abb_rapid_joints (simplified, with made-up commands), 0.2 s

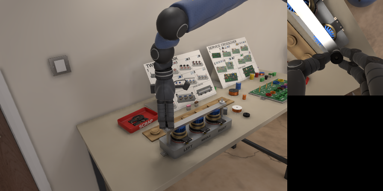R joints 121 5 -111 95 -69 29 50, 719 152 996, 0 0 -100, -64 77 0, 16, tips 0 -20 175, 15 19 177, -15 18 177. Torso joints 581. Base. Camera 296 594 1382, 71 -58 -40, -66 -74 -11
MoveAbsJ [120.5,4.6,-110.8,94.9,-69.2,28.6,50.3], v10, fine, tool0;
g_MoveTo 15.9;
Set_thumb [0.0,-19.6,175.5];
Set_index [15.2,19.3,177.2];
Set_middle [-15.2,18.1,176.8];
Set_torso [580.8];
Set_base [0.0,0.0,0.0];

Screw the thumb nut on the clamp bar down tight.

MoveAbsJ [118.4,5.4,-107.7,94.8,-72.6,26.7,73.8], v80, fine, tool0;
g_MoveTo 1.0;
Set_thumb [0.0,16.1,155.5];
Set_index [15.2,-9.3,164.2];
Set_middle [-15.2,-7.6,165.0];
